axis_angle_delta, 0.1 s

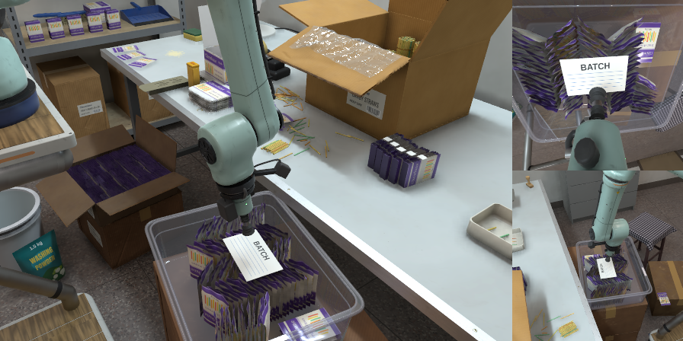R 593 -425 769, 13 -13 -98, 0 -99 14, 40. Camera 235 -959 1328, 48 68 -55, 82 -58 0

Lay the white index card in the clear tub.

position: -0.6 0.7 3.9; rotation: -0.74 -0.68 0.00 7.1
